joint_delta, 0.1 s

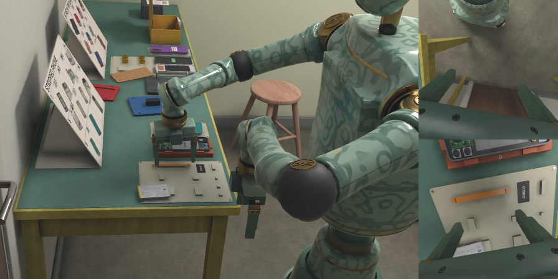R joints 58 34 -65 89 101 -119 -7, 477 -203 54, -7 -4 -100, -99 -9 8, 92. L joints 91 36 -106 127 103 -93 121, 335 126 118, 0 1 -100, 0 100 1, 110. Torso joints 368. Base. Camera 581 1031 859, -14 -85 -51, -99 10 9

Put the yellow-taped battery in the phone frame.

R519419498427457521481500 B500500500
